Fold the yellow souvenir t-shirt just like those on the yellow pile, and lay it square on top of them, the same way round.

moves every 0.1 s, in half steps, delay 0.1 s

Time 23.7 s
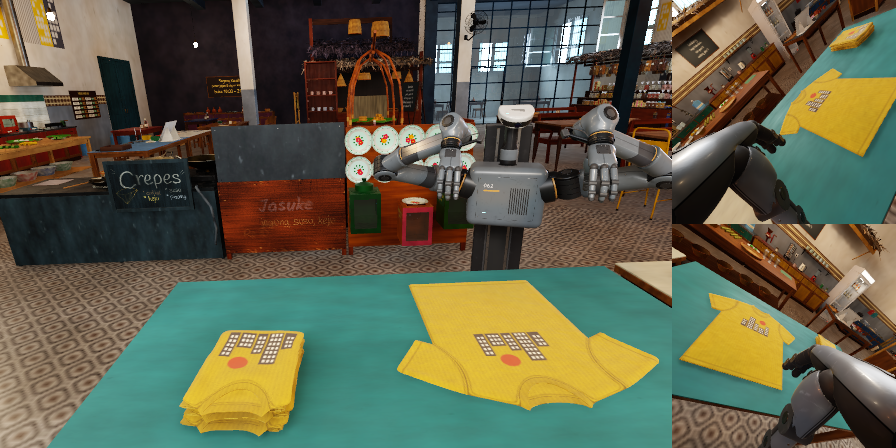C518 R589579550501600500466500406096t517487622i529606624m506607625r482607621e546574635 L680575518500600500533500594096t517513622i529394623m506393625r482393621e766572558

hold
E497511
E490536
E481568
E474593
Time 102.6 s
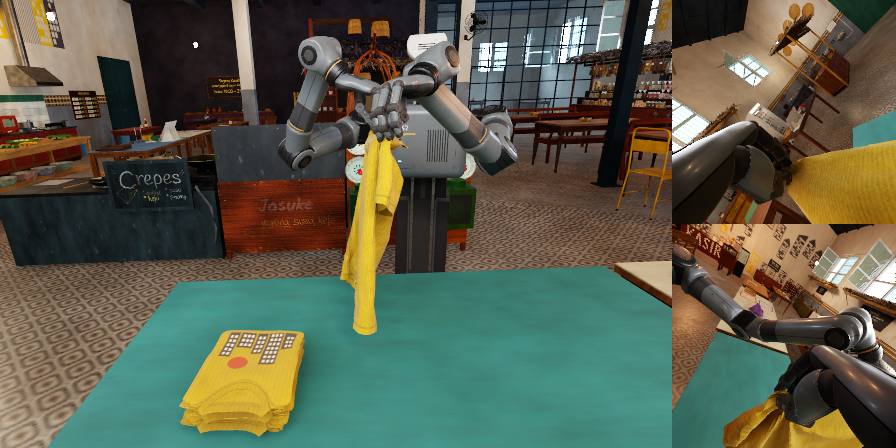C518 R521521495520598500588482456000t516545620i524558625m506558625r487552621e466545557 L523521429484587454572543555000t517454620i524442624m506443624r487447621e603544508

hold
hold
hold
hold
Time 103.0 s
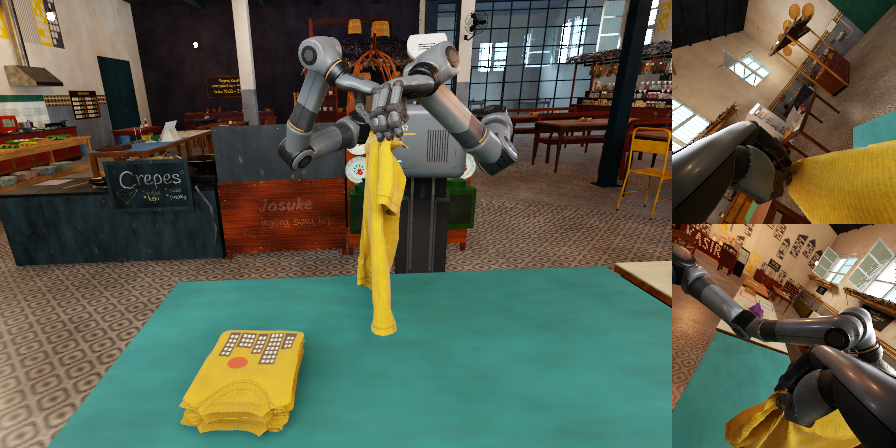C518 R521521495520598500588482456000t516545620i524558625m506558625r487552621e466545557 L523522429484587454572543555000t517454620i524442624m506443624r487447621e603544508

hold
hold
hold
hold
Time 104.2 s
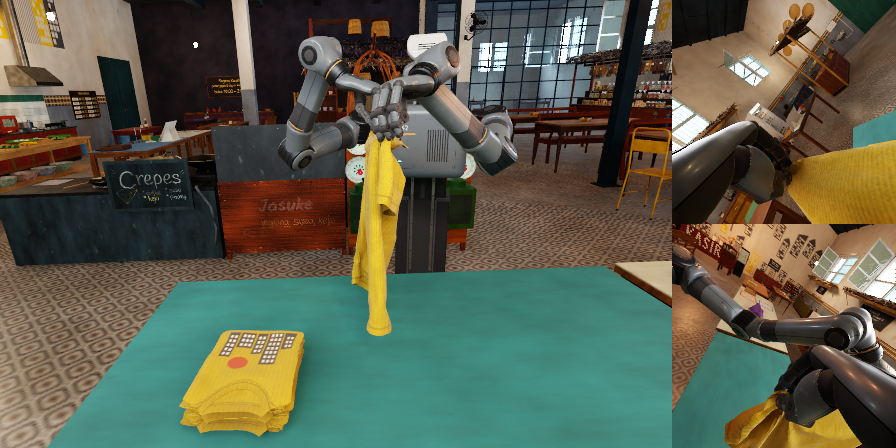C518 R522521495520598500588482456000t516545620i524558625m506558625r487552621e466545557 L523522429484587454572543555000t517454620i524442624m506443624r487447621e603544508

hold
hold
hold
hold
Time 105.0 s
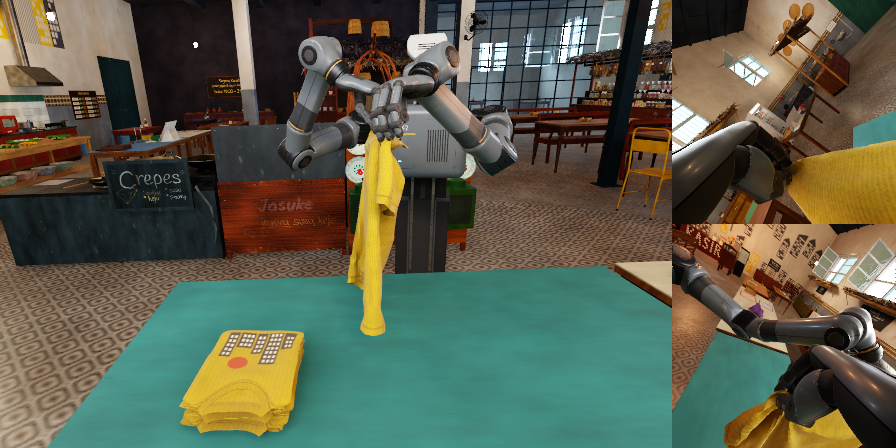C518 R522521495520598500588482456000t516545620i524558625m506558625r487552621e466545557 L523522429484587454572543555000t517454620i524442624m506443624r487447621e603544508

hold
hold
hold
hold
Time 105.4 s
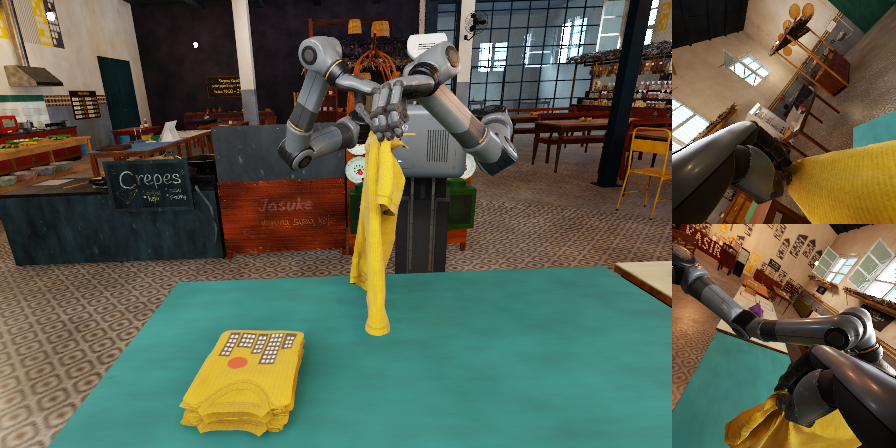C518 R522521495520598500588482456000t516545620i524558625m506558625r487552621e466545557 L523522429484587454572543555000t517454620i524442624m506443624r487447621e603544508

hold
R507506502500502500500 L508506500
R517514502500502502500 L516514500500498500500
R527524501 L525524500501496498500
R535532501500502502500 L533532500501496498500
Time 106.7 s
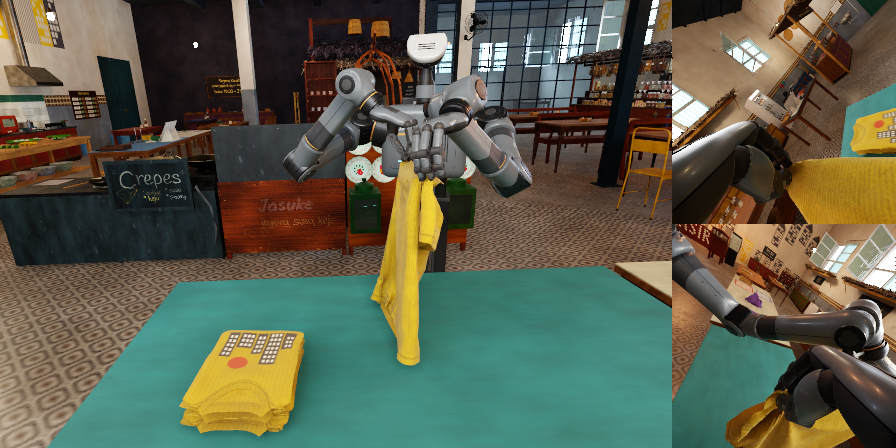C518 R542542495516599500585486449000t516545620i524558625m506558625r487552621e469555558 L543542429490590458568537563000t517455620i524442624m506443624r487447621e617562511

R550546502500506502500 L549546498505494497500
R549544500500506500500 L548546500506494499500
R548544502500504500500 L549544500506494499500
R548544502500504502500 L549544500505494497500
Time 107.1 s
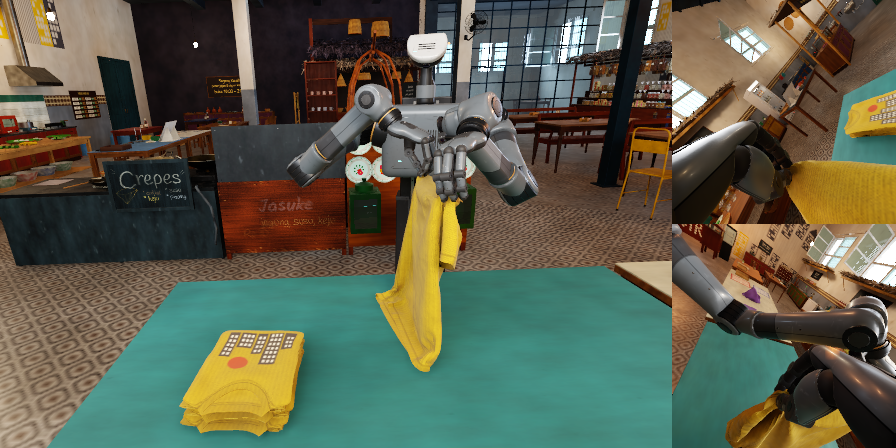C518 R553552496515599500583487446000t516545620i524558625m506558625r487552621e472560557 L554552429494592461566533567000t517455620i524442624m506443624r487447621e624569514

R550546502500506500500 L548546500505494497500
R550546502500506500500 L549546500506494499500
R550544502500506500500 L548544500506496499500
R550544502500504502500 L548546500505496497500
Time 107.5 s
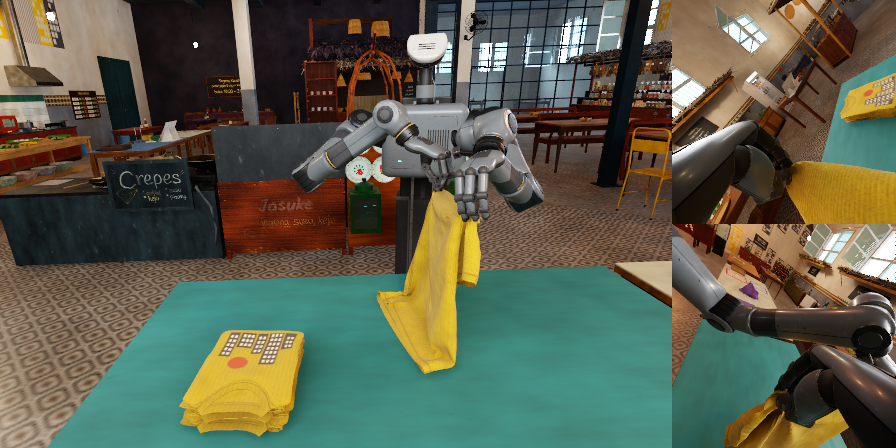C518 R564562496515599500581488443000t516545620i524558625m506558625r487552621e476564555 L565562429497593464563530572000t517455620i524442624m506443624r487447621e631575518

R548546502500504502500 L549546500505494497500
R548544502500506500500 L549544498506494499500
R548546500500506500500 L547544498506494499500
R548546500500504500500 L548546500504494501500
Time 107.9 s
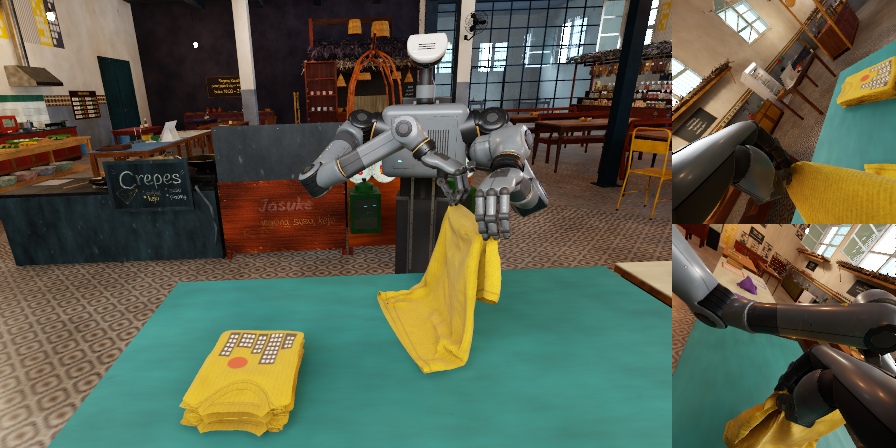C518 R575572496514599500579489439000t516545620i524558625m506558625r487552621e482567554 L576572429500595468561525575000t517455620i524442624m506443624r487447621e637579522

R548546502500504498500 L548546500504494501500
R548546502501504498500 L548546500506494500500
R548546502501504498500 L548546500506494500500
R548546500500504498500 L547548498506494500500
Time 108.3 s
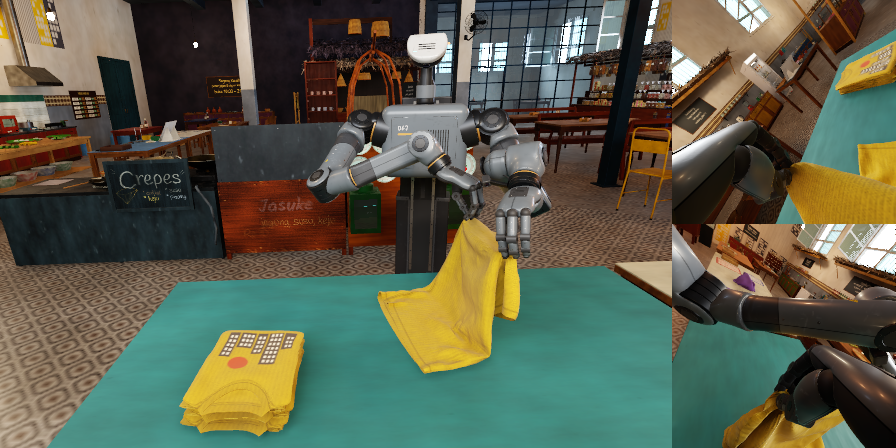C518 R585582496514599501577489437000t516545620i524558625m506558625r487552621e488572552 L586582429501596472557523579000t517455620i524442624m506443624r487447621e642583528

R546546501500504498500 L547548498504494501500
R546546503 L548548500504494501500
R548548502500504500500 L548546500506494500500
R548546500500504498500 L548546500506494500500
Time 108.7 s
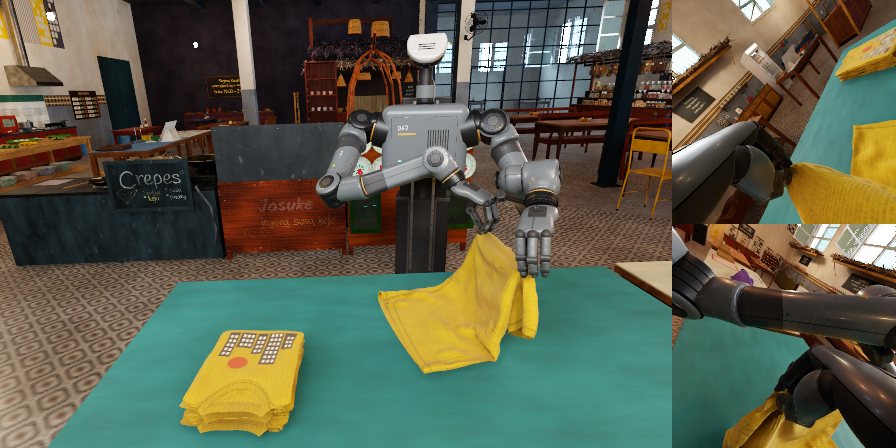C518 R596593496515599501575489435000t516545620i524558625m506558625r487552621e495576552 L597593429501597476554520582000t517455620i524442624m506443624r487447621e647587533

R548546500500504498500 L548548500505494503500
R548546502500504498500 L548548500505494503500
R548546502500504498500 L548546500504494501500
R548546502501504498500 L548544500506494500500
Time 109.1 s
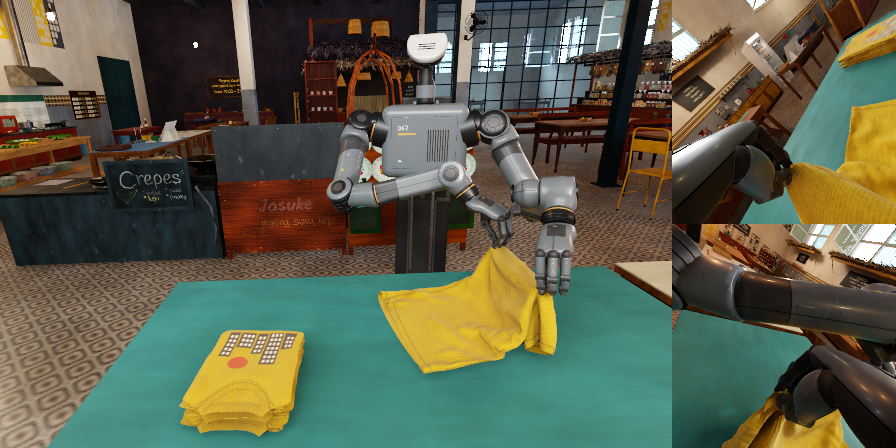C518 R606603496516599500573488433000t516545620i524558625m506558625r487552621e503580552 L607604430501598480550517585000t517455620i524442624m506443624r487447621e651589537

R548546502501504498500 L549546498506494500500
R548546500 L549546498504494501500
R548544500500504498500 L549546500504494501500
R550542502500506498500 L549542500506494500500
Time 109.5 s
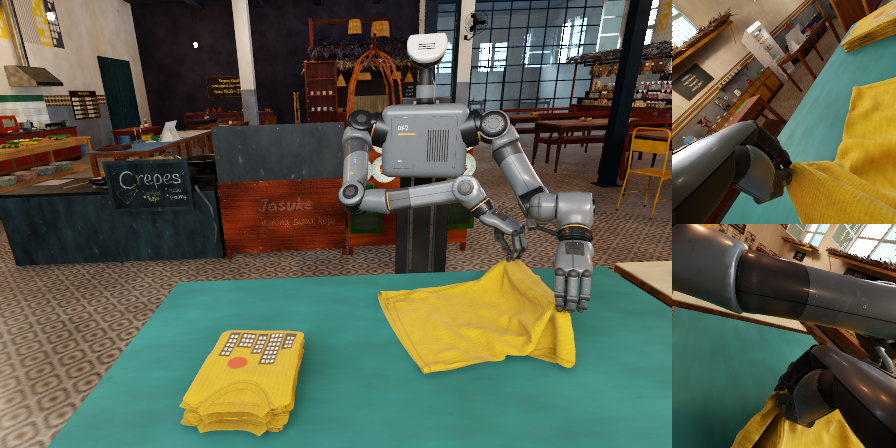C518 R617614497517599501571488431000t516545620i524558625m506558625r487552621e513583553 L618614430501599484546514588000t517455620i524442624m506443624r487447621e654590541

R550542502500506498500 L549542500506494500500
R550542502501506496500e540502502 L549542500504494501500
R546538503501504496500e531490492 L548538500504496501500
R539532500501504496500e526486487 L539532500504496501500
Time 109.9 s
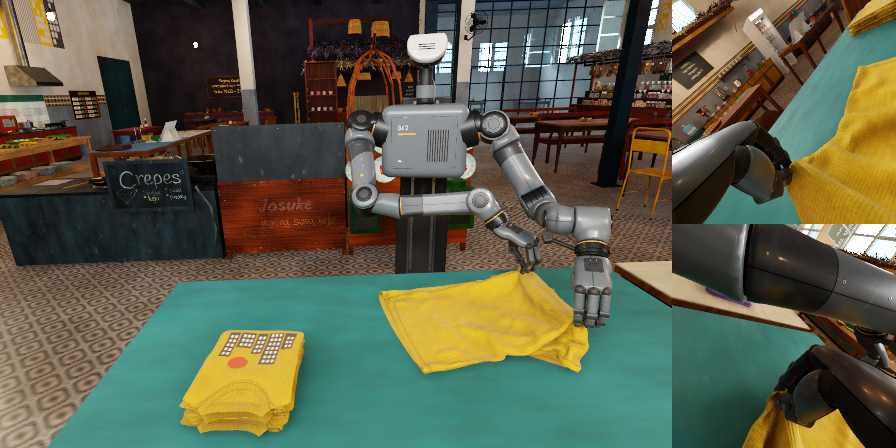C518 R628623497518598500568488428000t516545620i524558625m506558625r487552621e522585554 L629623430500599489542510590000t517455620i524442624m506443624r487447621e657590543

R529524501e520488489 L529524501
R519516501500502498500e515492492 L521516501502498500500
R511506501e507496496 L510506499
hold
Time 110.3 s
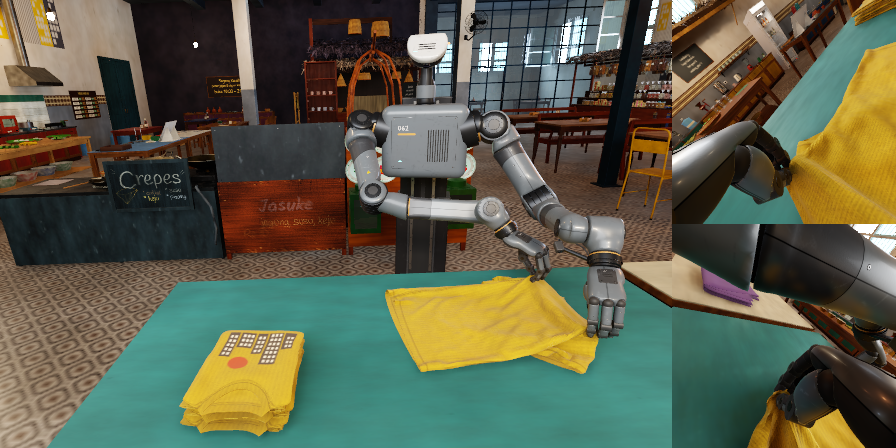C518 R635629497520598500566486426000t516545620i524558625m506558625r487552621e527582552 L636629430500600491540508591000t517455620i524442624m506443624r487447621e658589544

hold
hold
hold
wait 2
Re493480481
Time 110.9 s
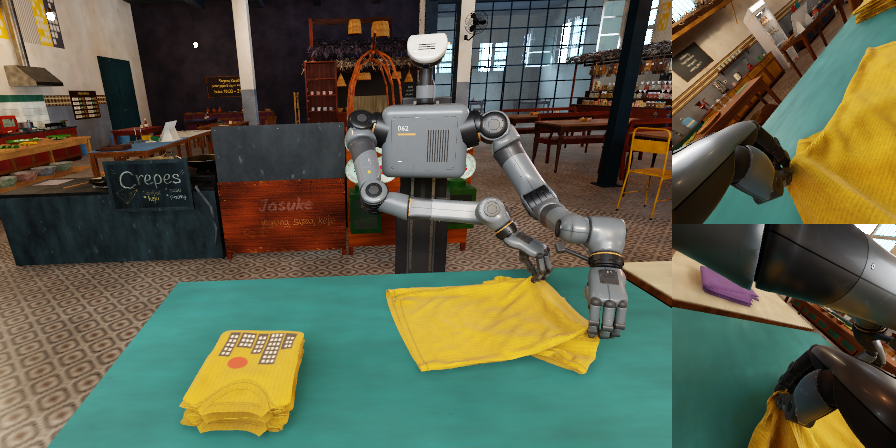C518 R636629497521598500566486426000t516545620i524558625m506558625r487552621e527582552 L637629430500600491539508592000t517455620i524442624m506443624r487447621e658589543

Re487460464
Re487452458
R500502502e490450459
Re494448462
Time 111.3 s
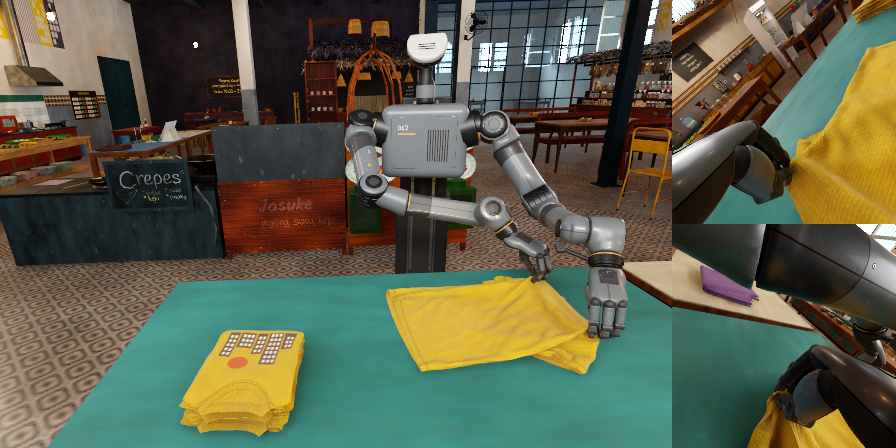C518 R636629497521598500566486426000t516545620i524558625m506558625r487552621e525575546 L637629430500600491539508592000t517455620i524442624m506443624r487447621e658589543

R502504501503502503500e507454471 L504502501502500500500
R508510500502506510500e525468483 L512510499504498501500
R515516500501508512500e537480492 L514516498504498501500
R513520501502510514500e538482496 L512518499506498500500
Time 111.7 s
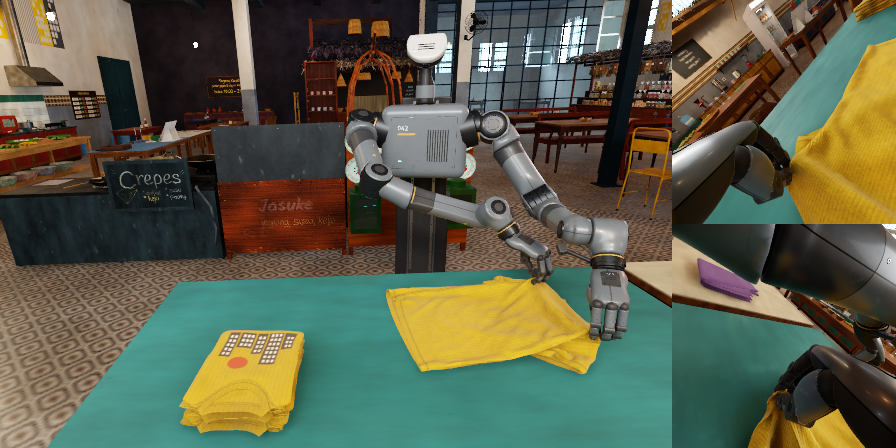C518 R637631497516599500564490424000t516545620i524558625m506558625r487552621e527566540 L638631430500600493539506592000t517455620i524442624m506443624r487447621e658589543

R509518502502510514500e537488501 L508520500506498500500
R504520501501508512500e534496504 L504520499506498500500
R502522500499508513500 L500522500504498499500
R502524500500508515500 L500522500504498499500
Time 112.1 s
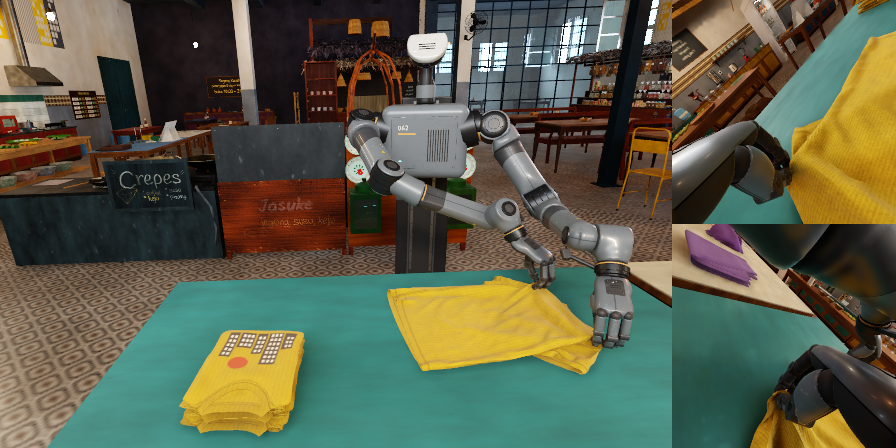C518 R638635497507600501560497420000t516545620i524558625m506558625r487552621e535564540 L640635430500600498537502593000t517455620i524442624m506443624r487447621e657588541

R502518501501506510500 L500518500504498501500
R502508501499504504500
L498502500
R499500502500500500500
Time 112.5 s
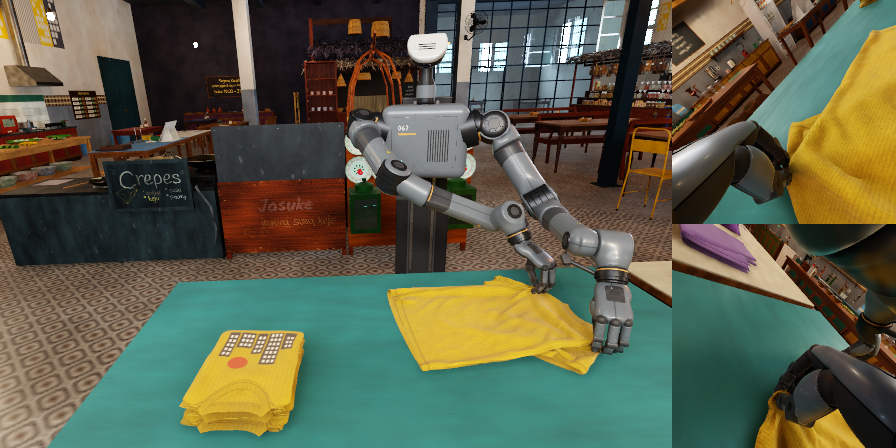C518 R638639497500600500557500418000t516545620i524558625m506558625r487552621e540564541 L640638430500600500536500593000t517455620i524442624m506443624r487447621e656588540

R498500500
hold
hold
L500500498
hold
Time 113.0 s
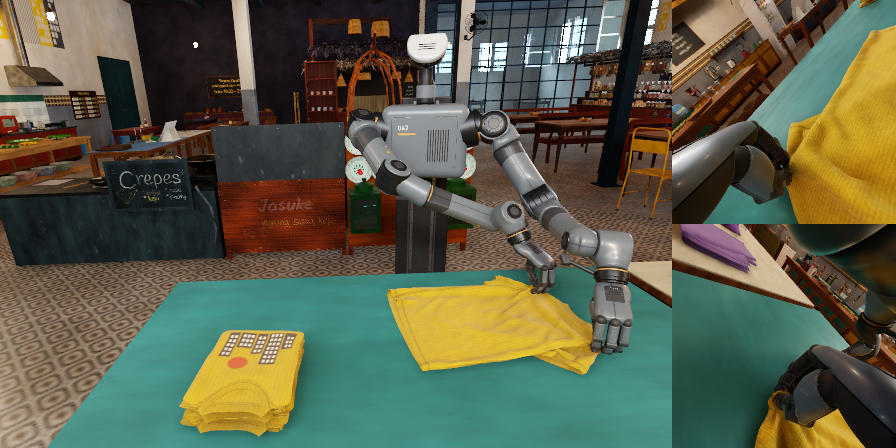C518 R638639497500600500557500418000t516545620i524558625m506558625r487552621e540564542 L640638430500600500536500593000t517455620i524442624m506443624r487447621e656588540

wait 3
Rt505525487
R497500505t504517492i499485494m500492496r500502500 L499500496t503484493i499514495m500506498r500498500
R496500507t502501500i500495498m500497499r500505500 L498500492t501500500i500504499m500501500r500495500
R494500508t501485503i501506500m500506500r499508499 L496500491t500515503i501494500m500493500r499489500
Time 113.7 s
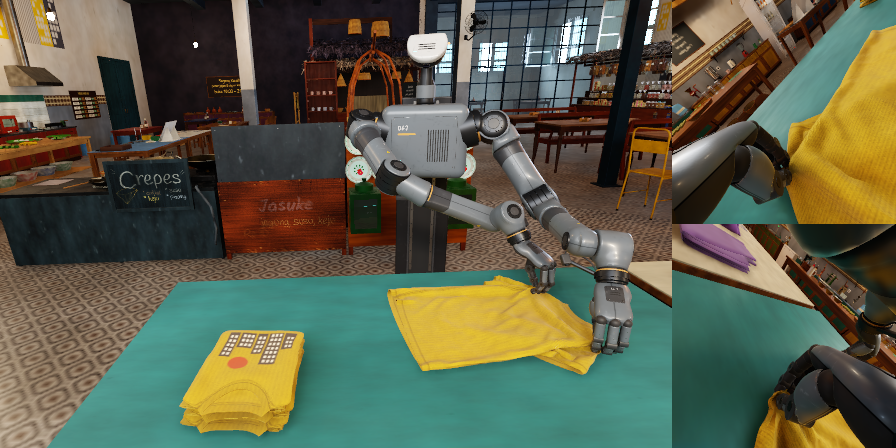C518 R638638497500600500557500418000t516545620i524558625m506558625r487553621e540564541 L640638429500600500536500593000t517455620i524442624m506443624r487447621e656588540

R494500508t501488503i500502500m500501500r499506500 L496500491t500512503i500497500m500497500r499494500
R496500507t500483502i501508500m500507500r499509500 L496500493t500517503i501491501m500492501r499492500
R495500505t500494501i500502500m500502500r500504500 L496500493t500507501i500497501m500497501r500497500
R494500508t500493500i501507500m500507500r499507500 L496500491t500508500i501493500m500492500r499493500
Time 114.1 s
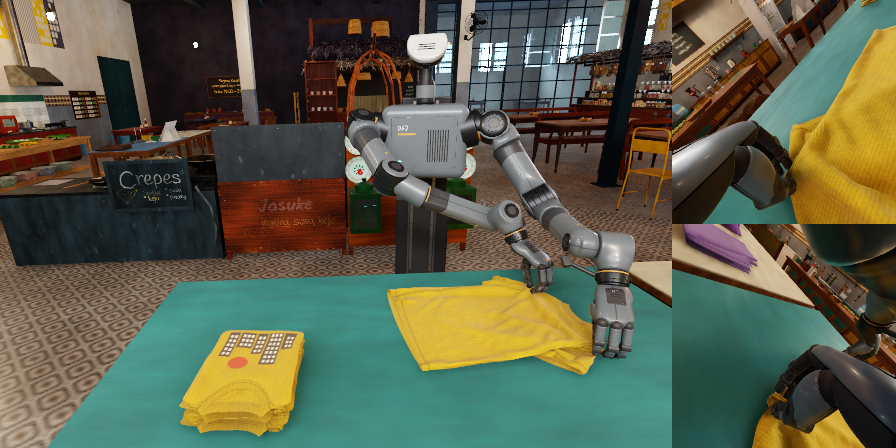C518 R637639499500600500557500418013t517532623i525562625m506562625r486561621e538565541 L639638427500600500536500593013t517468623i525438624m506438624r486438621e655587538

R494498508t500491500i501510500m500510500r499511500 L498500492t500510500i501490500m500489500r499490500
Rt500490500i501510500m500510500 L499500496r499490500
Rt500493500
Lt500502500
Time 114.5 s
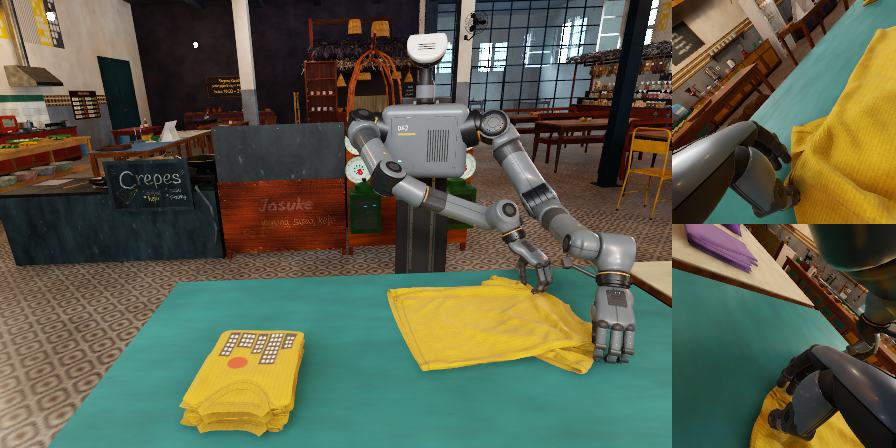C518 R636638500501600500557500418034t517522624i526572624m506572625r485573621e537565541 L638639426500600500536500593035t517479624i526427625m506427625r485427621e654586536

hold
hold
hold
R500492502500498500500t500501500i500499500m500499500 L500492500t500499500m500501500r500501500
R499482502t500502500i500498500m500498500r500498500 L498484500498500499500t500498500i500502500m500502500r500502500
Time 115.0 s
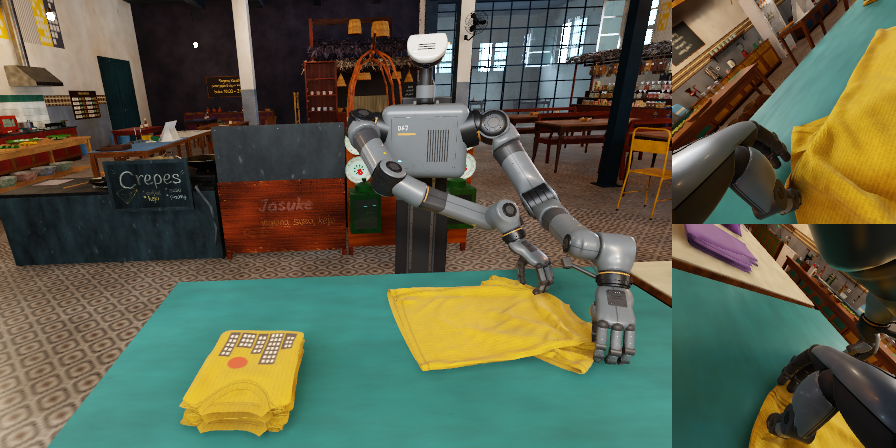C518 R636638500500600500557500418039t517519624i526575624m506575625r485575621e537565541 L638638426500600500536500593039t517481624i526425625m506425625r485425621e654586536

R497472503500496500500t500507499i500497500r501494500 L498474499494500500500t500494499i500504499r501507500
R495466505500494500500t501516497i499493499m500496499 L496470499492500500500t501488498i499507499m500503499
R494466510499492502500t502526493i499487497m500492498r500496500 L493470498491500498500t500498500i500502500m500502500r500502500
R490472511499492502500t500499501i500497500m500496500 L490474494491500498500t500496500i500502500m500502500r500503500
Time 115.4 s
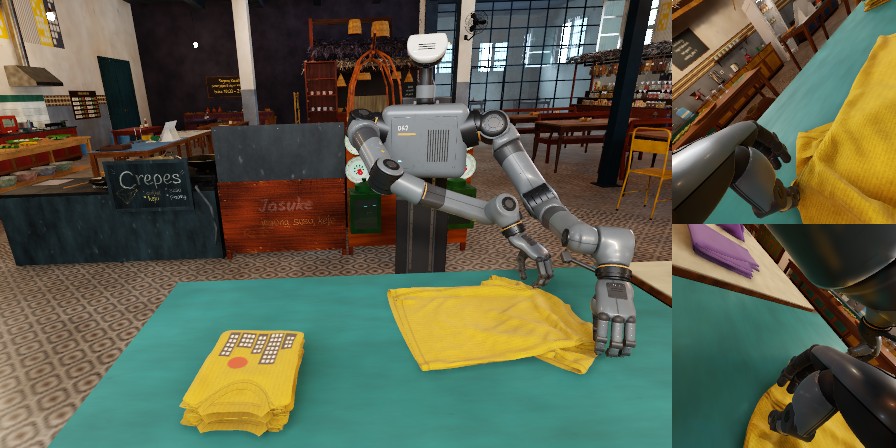C518 R635633501500600500559500419029t517526623i526571624m506572624r485570621e534563539 L638633425500600496536504593030t517475623i526429624m506427624r485430621e655587538

R486484516500490500500t499497501i500500501m500499500 L485484489490500501500t501487497i499508498m500505499r500504500
R478496520502490500500t499489504i500504502m500500501r500498500 L481496484492500500500t500498500i500504500m500504500r500503500
R472502528502490500500t500498501i500501500e463494493 L476502479494500500500m500504500
R465502534500488500500t501509498i500494499m500497500r500495500 L472502472492500500500t499500500i500500501m500501500r500503500
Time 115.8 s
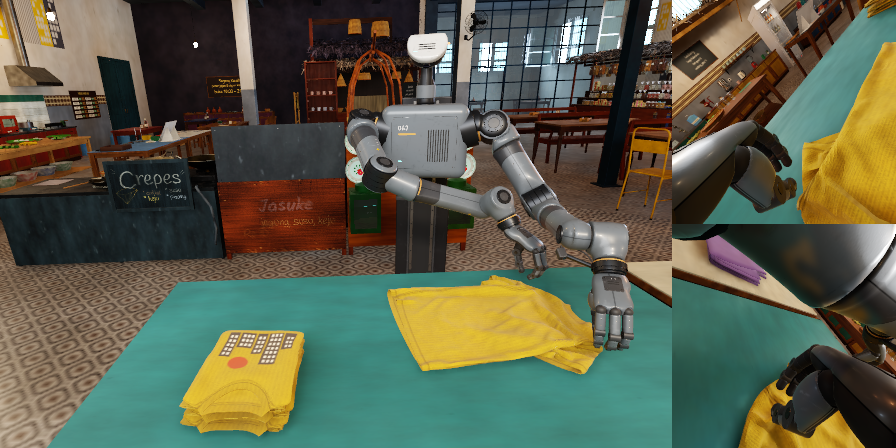C518 R632629504500600500565500424021t517530622i525567624m506568624r486568621e529561537 L635630423501599489536510593016t518466622i525436623m506432624r486434621e654588538

R462502537500488500500t500501500i500496500m500496500 L465502470492500500500t499502501i500500501m500501500
R462504537500490500500t500504499i500498500m500499500r500496500 L466502472492500500500t500499501i500504500m500504500r500504500
R469504531500490500500t501512496i500494498m500496498r500497500 L475502475492500500500t500499501
R475506525500490502500t499500501i500497500m500496500r500497500 L480506480492500500500t500497501i500504500m500504501r500503500
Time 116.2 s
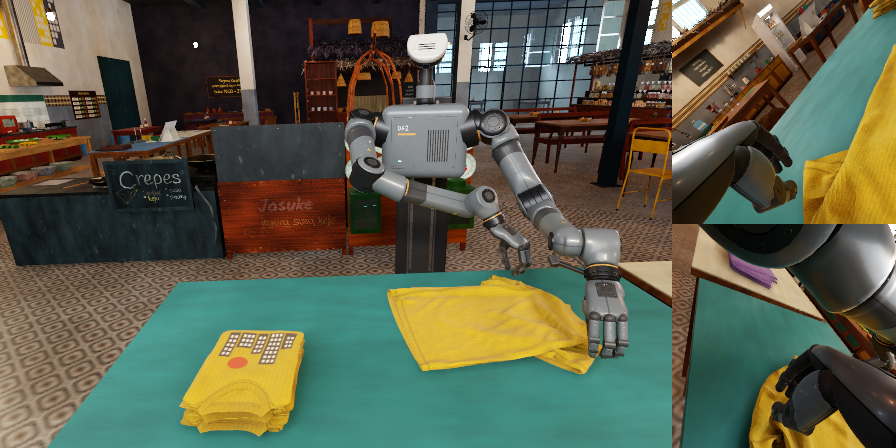C518 R624630512500600499571499429014t517533622i525563624m506565624r486563621e519560536 L628631416501599484536515592018t517470623i525436625m506434624r486437621e649587534

R486512516500492502500t499497502 L488510486494500500500t500497499i500502500m500501500
R494518508m500498501 L492516492t501488496i499507498m500503499
R499526502502498500500t501505499i500498500m500499500 L495524495t500499500i500501500m500502500
R499532502t500499500i500500501m500499500 L497530497t500496499i500502499m500502499
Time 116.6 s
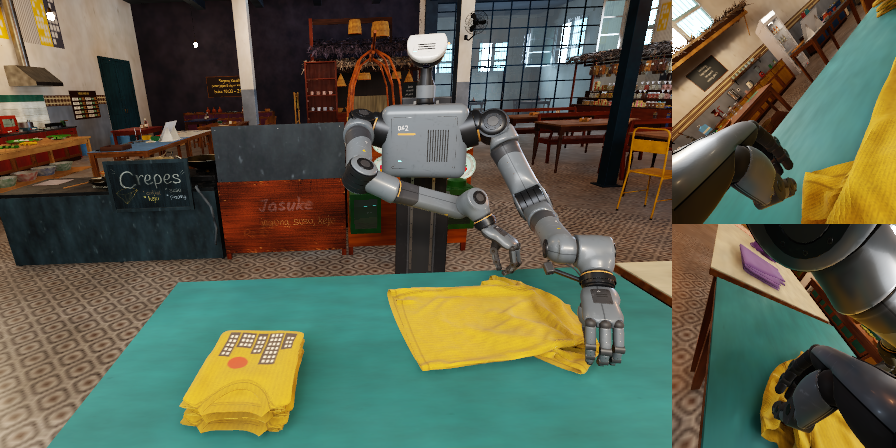C518 R621632515500600499575500433010t517534623i525560624m506561624r486561621e515561537 L625633413501598480536519591009t517465622i525441624m506438624r486440621e646586532

R498530500e505510505 L498526499t501492498i500504499m500503499
R500522500 L500516500t500503501i500498501m500501500
R500510500t500498501 L500508502
Lt499508502m500499501
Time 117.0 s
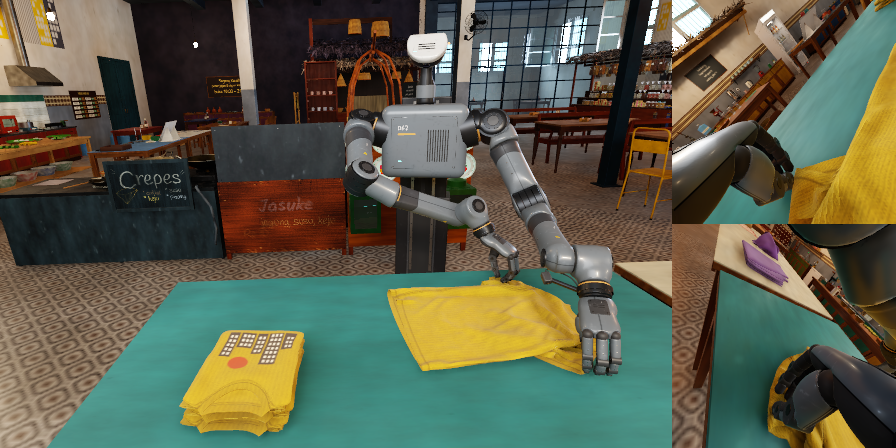C518 R621638516500600500575500434010t517534623i525560625m506560624r486560621e516564538 L625638412501598480536519591000t518459621i524444623m506441623r486440621e644586531

hold
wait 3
L500500500
R500502500
L500502500
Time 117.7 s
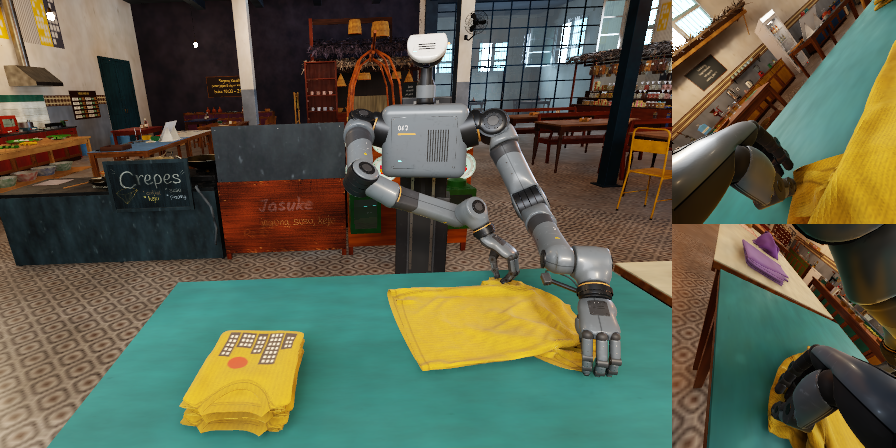C518 R621639516500600500575500434011t517533624i525560625m506560624r486560621e516564538 L625639413501598480536519591010t517467623i525440625m506440624r486440621e644586532

R500502500
R500502500 L500502500
L498504500
R500502500
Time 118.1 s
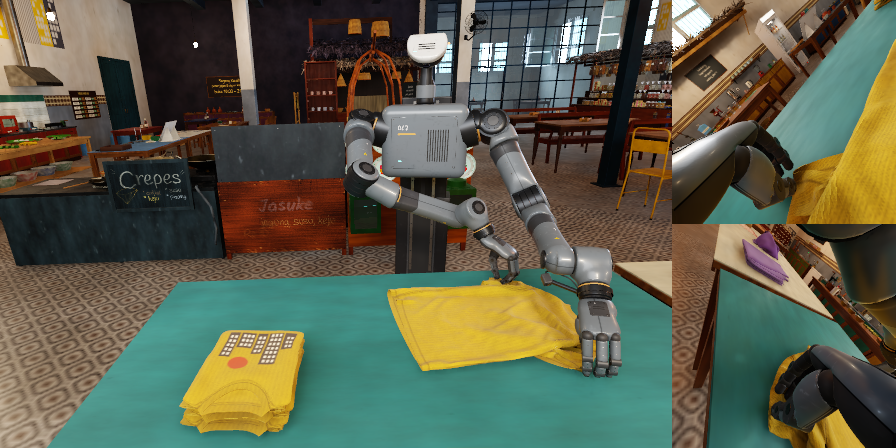C518 R621639516500600500575500434011t517533624i525560625m506560624r486560621e516564539 L625639413501598480536519591010t517467623i525440625m506440624r486440621e644586531

L500502500
hold
R500500500 Lt501501501
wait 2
R501500504 L501504496
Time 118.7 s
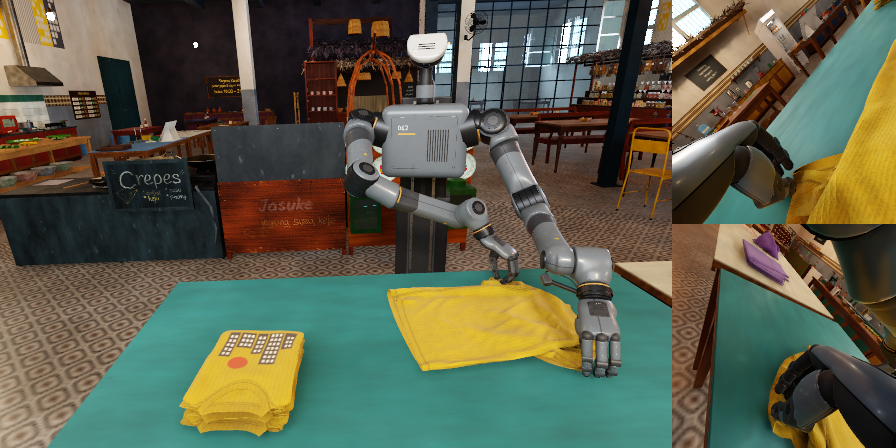C518 R621639516500600500575500434011t517533624i525560625m506560624r486560621e516564539 L625639413501598480536519591010t517466624i525440625m506440624r486440621e644586531

R503502512 L500504485
R504502517 L501504479
R506502517 L500504477t500501500
R506504517 L503504479
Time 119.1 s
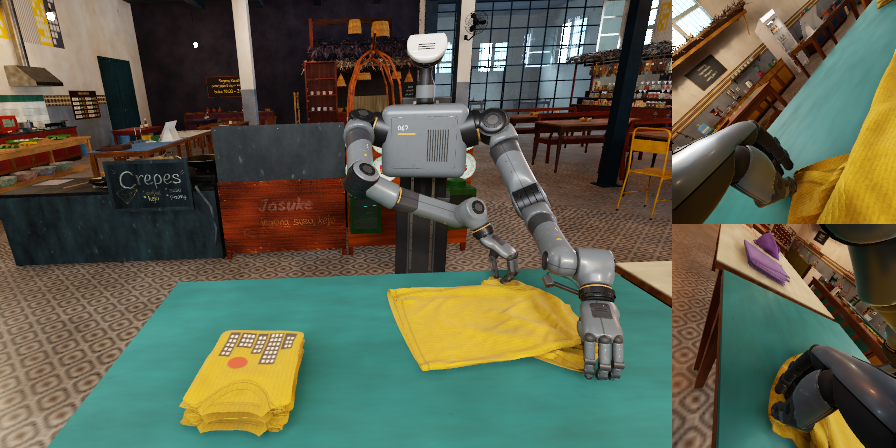C518 R621639518500600500575500434011t517533624i525560625m506560624r486560621e516565539 L625639410501598480536519591010t517467624i525440625m506440624r486440621e642584529

R506504517 L503504479
R507504519 L503504479
R505502519 L500502477
R504502517i500500499 L500504477t499500500
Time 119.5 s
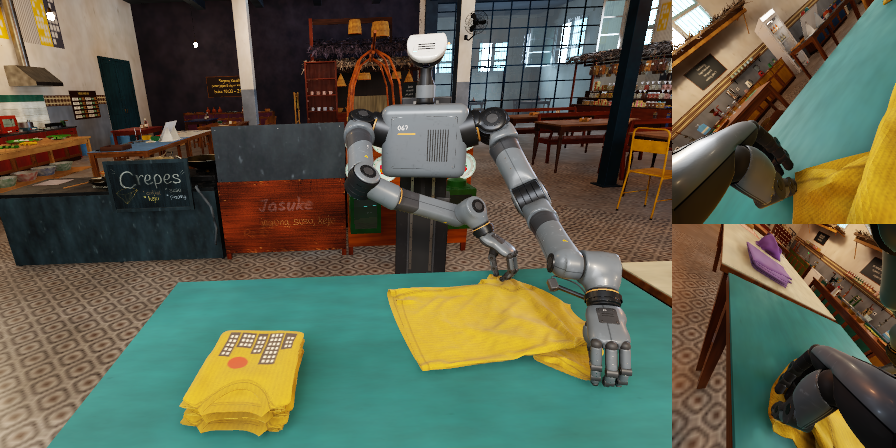C518 R623640522500600500575500434010t517533624i525560625m506560624r486560621e517567540 L625639405501598480536519591010t517467624i525440625m506440624r486440621e640580523

R506502517 L502504477
R507502519 L502504477
R506502517 L500504477
R504502517 L499504480
